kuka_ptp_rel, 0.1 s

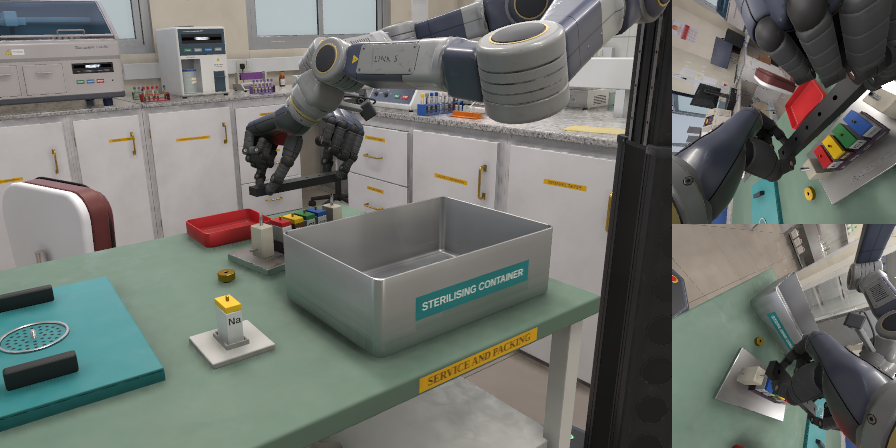R joints 21 76 -91 71 118 -59 -99, 497 56 127, 28 29 -91, -64 77 5, 9, tips 15 29 124, 16 62 125, 6 44 67, -10 40 59, -21 39 53. L joints 43 70 -90 88 50 -47 -6, 609 146 128, 35 22 -91, -63 78 -5, 9, tips 15 -30 124, 16 -63 125, 6 -44 66, -10 -40 59, -21 -40 53. Torso joints 674. Base. Camera 464 1079 347, 3 -95 -30, -100 -2 -3

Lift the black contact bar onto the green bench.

R: PTP_REL {A1 4.07, A2 -0.73, A3 -3.08, A4 5.06, A5 -3.94, A6 5.51, A7 6.47}
R: GRIP(0.0)
L: PTP_REL {A1 -3.15, A2 -0.67, A3 -0.66, A4 -2.83, A5 4.00, A6 2.72, A7 -6.41}
L: GRIP(0.0)
L: SET_middle({middle_x 0.0, middle_y 0.0, middle_z -1.5})
L: SET_little({little_x -0.2, little_y -0.3, little_z -1.0})
